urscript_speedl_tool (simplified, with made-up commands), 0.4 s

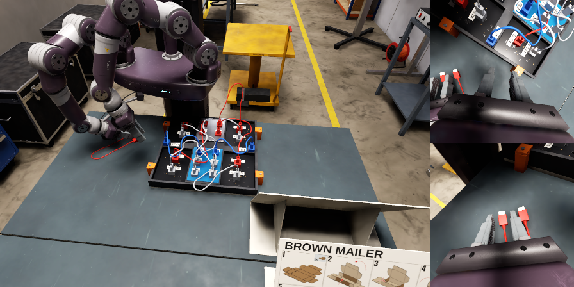R -394 818 925, 62 64 45, 60 -1 -80, 35. L -284 686 766, 39 92 4, 28 -7 -96, 35. Base. Camera 837, 0 69 72, 100 0 0

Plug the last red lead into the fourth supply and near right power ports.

right: speedl(in_tool([-0.002, -0.001, -0.001, 0.00, 0.00, 0.00]), a=5)
right: rq_move(255)
left: speedl(in_tool([0.000, 0.000, 0.000, 0.00, 0.00, 0.00]), a=5)
left: rq_move(161)
set_base([0.000, 0.000, 0.000])
